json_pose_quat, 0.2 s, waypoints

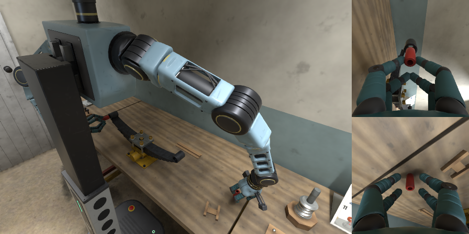R 302 -530 65, 17 25 -96, -82 57 0, 35, tips 19 -26 131, 19 26 131, -19 26 131, -19 -26 131. L 131 253 170, 99 -15 -1, 1 0 100, 17, tips 19 16 130, 19 -17 131, -19 -6 127, -19 5 127. Base. Camera -245 -627 740, 64 56 -52, 66 -75 2
{"right": {"position": [0.302, -0.530, 0.065], "rotation": [0.132, -0.456, 0.877, 0.071], "gripper": 0.035, "thumb": [0.019, -0.026, 0.131], "index": [0.019, 0.026, 0.131], "middle": [-0.019, 0.026, 0.131], "ring": [-0.019, -0.026, 0.131]}, "left": {"position": [0.131, 0.253, 0.170], "rotation": [0.532, 0.539, 0.465, 0.459], "gripper": 0.017, "thumb": [0.019, 0.016, 0.130], "index": [0.019, -0.017, 0.131], "middle": [-0.019, -0.006, 0.127], "ring": [-0.019, 0.005, 0.127]}, "base": [0.000, 0.000, 0.000]}

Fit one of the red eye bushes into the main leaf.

{"right": {"rotation": [0.131, -0.456, 0.877, 0.071]}, "left": {"position": [0.137, 0.253, 0.170], "gripper": 0.002, "thumb": [0.019, 0.001, 0.124], "index": [0.019, 0.009, 0.118], "middle": [-0.019, 0.007, 0.120], "ring": [-0.019, -0.008, 0.119]}}
